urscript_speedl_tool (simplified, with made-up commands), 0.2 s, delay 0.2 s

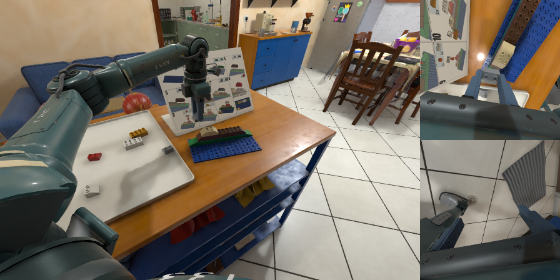R 281 810 -277, -22 90 -38, 21 -33 -92, 110. L -43 310 531, 0 100 0, 46 0 -89, 31. Base. Head 30 39. Camera 1292, 0 63 78, 100 0 0

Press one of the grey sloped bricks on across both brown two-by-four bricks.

right: speedl(in_tool([0.000, 0.000, 0.000, 0.00, 0.00, 0.00]), a=5)
right: rq_move(0)
left: speedl(in_tool([0.132, 0.032, 0.062, 0.02, -0.01, 0.29]), a=5)
left: rq_move(200)
set_base([0.000, 0.000, 0.00])
set_head([0.00, 0.00])
